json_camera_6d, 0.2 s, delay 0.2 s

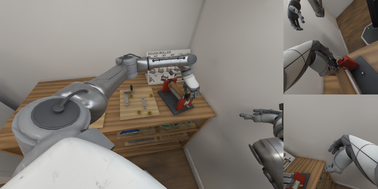R 465 83 441, -11 -3 99, 99 -11 11, 50, tips 13 18 134, 25 84 135, 6 84 136, -11 84 132. L 317 5 706, 20 62 76, -40 -66 64, 24, tips 15 -30 134, 25 -70 135, 7 -71 135, -11 -65 131. Base. Head 36 47. Camera 688, 0 -68 -73
{"right": {"position": [0.465, 0.083, 0.441], "rotation": [-0.102, -0.994, -0.046, 0.989, -0.106, 0.107], "gripper": 0.050, "thumb": [0.013, 0.018, 0.134], "index": [0.025, 0.084, 0.135], "middle": [0.006, 0.084, 0.136], "ring": [-0.011, 0.084, 0.132]}, "left": {"position": [0.317, 0.005, 0.706], "rotation": [-0.895, 0.430, -0.117, -0.400, -0.659, 0.637], "gripper": 0.024, "thumb": [0.015, -0.030, 0.134], "index": [0.025, -0.070, 0.135], "middle": [0.007, -0.071, 0.135], "ring": [-0.011, -0.065, 0.131]}, "base": [0.000, 0.000, 0.000], "head": [0.630, 0.819]}

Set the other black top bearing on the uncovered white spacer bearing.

{"right": {"position": [0.464, 0.083, 0.441], "rotation": [-0.103, -0.994, -0.045, 0.989, -0.107, 0.105], "gripper": 0.050, "thumb": [0.013, 0.018, 0.134], "index": [0.025, 0.083, 0.136], "middle": [0.006, 0.084, 0.136], "ring": [-0.011, 0.084, 0.132]}, "left": {"position": [0.317, 0.009, 0.711], "rotation": [-0.883, 0.455, -0.111, -0.414, -0.647, 0.641], "gripper": 0.009, "thumb": [0.017, -0.050, 0.128], "index": [0.023, -0.057, 0.131], "middle": [0.006, -0.064, 0.132], "ring": [-0.011, -0.066, 0.132]}, "base": [0.000, 0.000, 0.000], "head": [0.628, 0.819]}
